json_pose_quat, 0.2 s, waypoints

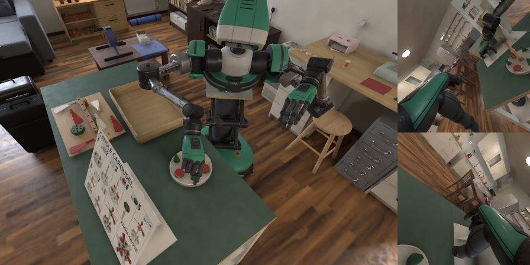R 705 -182 170, 29 -20 -94, 93 30 22, 48, tips 15 4 124, 15 90 126, 6 43 74, -10 40 66, -22 39 59. L 557 149 309, 42 -6 -90, -65 67 -35, 96, tips 15 12 123, 21 -106 124, 4 -106 125, -13 -107 122, -28 -104 102. Base. Camera 1109 -154 834, -67 -2 -74, -5 100 2
{"right": {"position": [0.705, -0.182, 0.170], "rotation": [0.179, 0.590, 0.787, 0.007], "gripper": 0.048, "thumb": [0.015, 0.004, 0.124], "index": [0.015, 0.090, 0.126], "middle": [0.006, 0.043, 0.074], "ring": [-0.010, 0.040, 0.066], "little": [-0.022, 0.039, 0.059]}, "left": {"position": [0.557, 0.149, 0.309], "rotation": [0.186, -0.389, 0.895, -0.117], "gripper": 0.096, "thumb": [0.015, 0.012, 0.123], "index": [0.021, -0.106, 0.124], "middle": [0.004, -0.106, 0.125], "ring": [-0.013, -0.107, 0.122], "little": [-0.028, -0.104, 0.102]}, "base": [0.000, 0.000, 0.000]}

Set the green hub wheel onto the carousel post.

{"right": {"position": [0.691, -0.236, 0.193], "rotation": [0.187, 0.611, 0.768, 0.045], "gripper": 0.047, "thumb": [0.016, 0.004, 0.124], "index": [0.015, 0.089, 0.125], "middle": [0.006, 0.043, 0.073], "ring": [-0.010, 0.041, 0.066], "little": [-0.021, 0.039, 0.059]}, "left": {"position": [0.556, 0.149, 0.309]}}
